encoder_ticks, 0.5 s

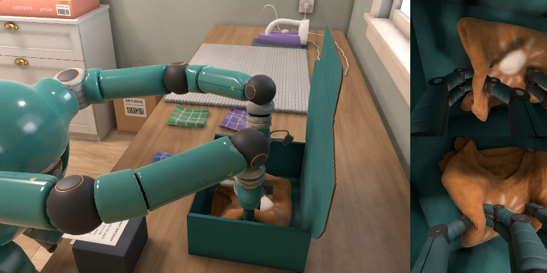R joints 132 42 -78 51 108 -84 -53, 691 -42 806, 4 30 -95, -4 95 29, 3, tips 0 -8 142, 12 12 145, -12 12 145. L joints 128 45 -68 55 -81 89 -49, 690 78 806, 6 -25 -97, 1 -97 25, 2, tips 0 9 143, 12 -10 145, -12 -10 144. Torso joints 231. Base. Camera 728 -644 1382, -20 83 -53, 97 23 0
3550,2521,1164,2626,3280,1089,1442,3,0,-8,142,12,12,145,-12,12,145,3501,2559,1270,2676,1124,3065,1489,2,0,9,143,12,-10,145,-12,-10,144,231,0,0,2048

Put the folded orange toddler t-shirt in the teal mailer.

3544,2521,1167,2624,3283,1089,1439,0,0,14,129,12,-9,135,-12,-9,135,3497,2553,1270,2660,1130,3071,1480,0,0,-15,128,12,8,136,-12,6,136,231,0,0,2048
